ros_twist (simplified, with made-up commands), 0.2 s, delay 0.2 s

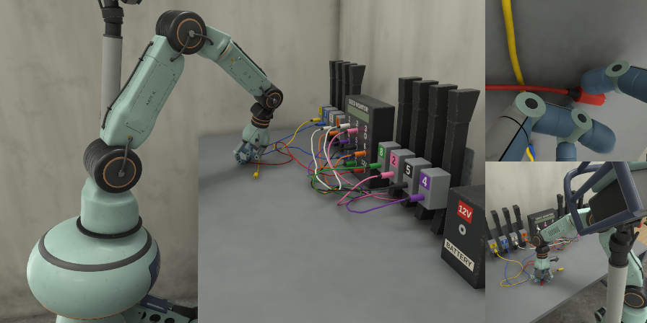R 342 273 4, -27 20 -94, -75 57 34, 33, tips 0 29 102, 19 11 134, -19 11 134. Base. Camera 202 -946 447, 9 94 -33, 99 -12 -6

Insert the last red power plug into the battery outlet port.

twist: {linear: {x: 0.000, y: 0.000, z: 0.000}, angular: {x: 0.00, y: 0.00, z: 0.00}}
gripper: {position: 0.011}
thumb: {thumb_x: 0.000, thumb_y: 0.000, thumb_z: 0.000}
index: {index_x: -0.061, index_y: -0.034, index_z: -0.032}
middle: {middle_x: 0.057, middle_y: -0.030, middle_z: -0.032}
cmd_vel: {linear: {x: 0.000, y: 0.000}, angular: {z: 0.00}}
